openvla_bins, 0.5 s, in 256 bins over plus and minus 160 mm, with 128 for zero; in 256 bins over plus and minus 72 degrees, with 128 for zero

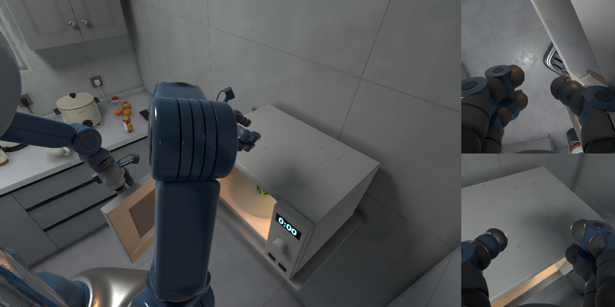R 43 -61 652, 88 27 39, 13 65 -75, 59, tips 0 -42 116, 15 40 118, -15 41 118. L -325 108 760, 20 66 72, 47 58 -66, 23, tips 0 24 116, 15 -22 117, -15 -22 117. Camera 1866, 1 -76 -65

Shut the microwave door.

128 128 128 128 128 128 133 128 128 128 128 128 128 128 128 128 209 153 87 134 151 129 53 128 128 128 128 128 128 128 128 128
